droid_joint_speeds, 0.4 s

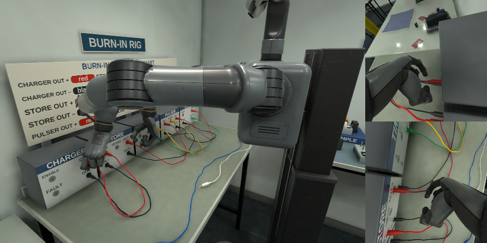R joints 78 42 -79 89 -94 73 16, 538 31 121, 47 53 -71, -50 -50 -71, 12, tips 17 26 107, 26 67 109, 6 44 74, -13 40 67. L joints 86 52 -94 75 -98 81 -28, 630 195 106, 29 -25 -93, 22 -92 31, 13, tips 16 -26 107, 26 -68 109, 6 -44 71, -13 -40 64. Torso joints 672. Base. Camera 129 707 495, 28 -90 -33, -96 -29 0

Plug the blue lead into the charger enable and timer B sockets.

[0.00, 0.01, 0.00, 0.00, 0.01, 0.00, -0.01, 0.86, 0.000, 0.000, 0.000, 0.000, 0.000, 0.000, 0.000, 0.000, 0.000, 0.000, 0.000, 0.000, 0.12, 0.34, -0.11, 0.60, -0.11, -0.04, 0.07, 0.87, 0.002, -0.001, 0.000, 0.001, 0.003, 0.000, 0.000, 0.002, 0.004, 0.000, 0.000, 0.000, -0.002, -0.001, 0.000, 0.005]
